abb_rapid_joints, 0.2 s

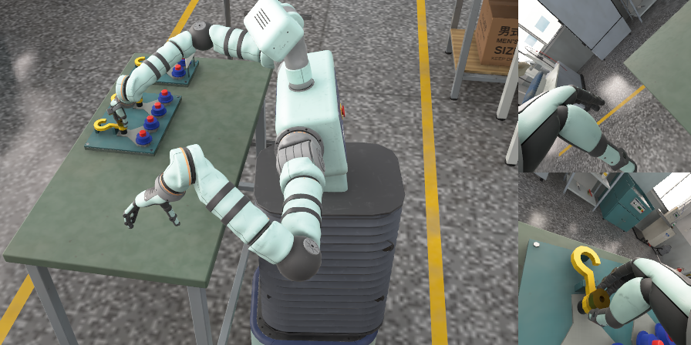R joints 95 49 -90 78 90 -97 136, 653 -235 864, 0 0 -100, 64 -77 0, 25, tips 9 20 104, 18 58 105, 4 56 105. L joints -10 89 56 119 125 -107 61, 393 429 1087, 0 0 -100, -100 0 0, 81, tips 13 10 103, 18 -89 104, 3 -89 105. Torso joints 186. Base. Camera 100 1316 2022, 5 -75 -66, -100 -4 -2
T_ROB_R: MoveAbsJ [95.1,48.8,-89.7,77.6,89.6,-97.3,135.7], vmax, fine, tool0;
T_ROB_R: g_MoveTo 24.7;
T_ROB_R: Set_thumb [9.1,19.5,104.4];
T_ROB_R: Set_index [17.6,57.5,105.3];
T_ROB_R: Set_middle [3.5,56.2,105.0];
T_ROB_L: MoveAbsJ [-9.7,89.0,56.3,119.4,124.8,-106.7,60.6], vmax, fine, tool0;
T_ROB_L: g_MoveTo 80.6;
T_ROB_L: Set_thumb [12.7,10.3,103.3];
T_ROB_L: Set_index [17.8,-89.0,104.3];
T_ROB_L: Set_middle [3.5,-89.5,105.3];
Set_torso [186.1];
Set_base [0.0,0.0,0.0];

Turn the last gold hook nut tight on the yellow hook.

T_ROB_R: MoveAbsJ [95.2,48.5,-89.8,77.4,89.9,-97.8,136.2], vmax, fine, tool0;
T_ROB_R: g_MoveTo 28.2;
T_ROB_R: Set_thumb [10.4,19.1,104.4];
T_ROB_R: Set_index [17.6,60.0,105.4];
T_ROB_R: Set_middle [3.5,59.2,105.0];
T_ROB_L: MoveAbsJ [-9.7,88.9,56.4,119.4,124.9,-106.8,60.7], vmax, fine, tool0;
Set_base [0.1,0.0,0.0];
